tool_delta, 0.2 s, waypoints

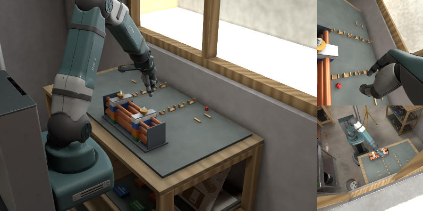R -33 686 1401, 14 99 -3, 21 0 98, 14, tips 15 27 124, 15 67 125, 6 43 74. Base. Camera 853, 0 47 88, 100 1 0

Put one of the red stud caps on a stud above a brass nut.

R500500501500500500499t500500500i500500500m500500500
